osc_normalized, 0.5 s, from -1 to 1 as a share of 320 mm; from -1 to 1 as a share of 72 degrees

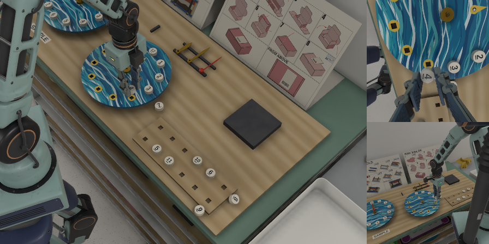R 346 211 107, -1 -1 -100, 90 44 -1, 24. Base. Camera 187 -651 1192, 20 53 -83, 94 -35 0

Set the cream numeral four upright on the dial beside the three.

[-0.003, 0.020, -0.079, 0.003, -0.001, 0.165, 1.00, 0.000, 0.000, 0.000]
